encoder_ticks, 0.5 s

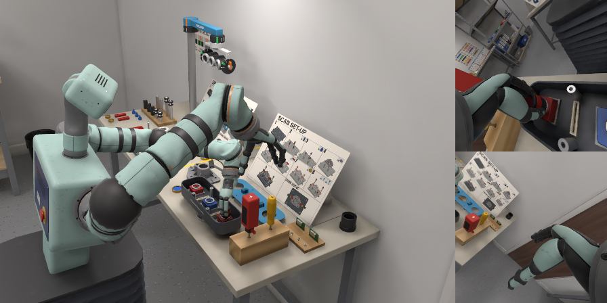R joints 46 132 -8 100 153 -90 42, 391 -404 1264, 0 1 -100, 100 0 0, 81, tips 13 -10 103, 18 89 104, 3 90 105. L joints 83 20 -60 61 137 -99 -45, 499 -54 891, 0 0 -100, 61 79 -1, 26, tips 15 -19 104, 18 -57 105, 4 -58 105. Torso joints 209. Base. Camera -110 -1119 1746, 45 77 -46, 87 -50 1
2573,3553,1956,3184,3785,1021,2530,81,13,-10,103,18,89,104,3,90,105,2997,2278,1370,2743,3612,920,1538,26,15,-19,104,18,-57,105,4,-58,105,209,0,0,2048

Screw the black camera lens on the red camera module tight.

2570,3551,1958,3182,3783,1022,2529,81,13,-10,103,18,89,104,3,90,105,3076,2126,1366,2452,3770,597,1328,8,12,-40,99,17,-44,102,4,-52,103,209,0,0,2048
